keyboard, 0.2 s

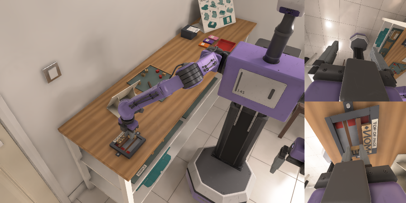R -120 969 719, 0 100 0, -81 0 58, 24. L 380 563 279, 0 100 0, -82 0 57, 94. Base. Camera 1033, 0 71 71, 100 0 0

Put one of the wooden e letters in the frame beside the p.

R> f11 x5
